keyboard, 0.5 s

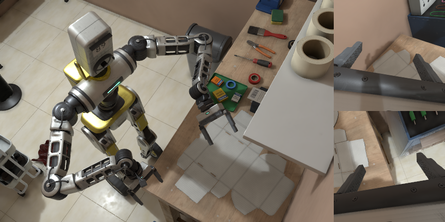R -186 1360 427, 35 88 -31, -66 0 -75, 110. L 114 1261 613, 42 33 -85, -78 60 -16, 110. Base. Camera 1560, -7 86 50, 100 9 0

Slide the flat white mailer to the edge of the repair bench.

L> a7 f67 w61 i7 q24 j29
